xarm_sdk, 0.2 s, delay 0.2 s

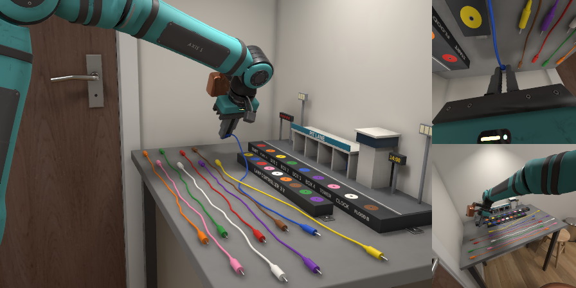R 690 338 74, -11 52 -85, -98 -22 -1, 10. Camera 292 -757 342, 31 92 -25, 95 -32 1
arm.set_servo_cartesian([690.2, 338.2, 74.4, -179.6, 32.2, -77.2])
arm.set_gripper_position(81)

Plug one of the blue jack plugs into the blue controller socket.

arm.set_servo_cartesian([694.3, 292.0, 132.3, -179.7, -7.5, -57.6])
arm.set_gripper_position(0)
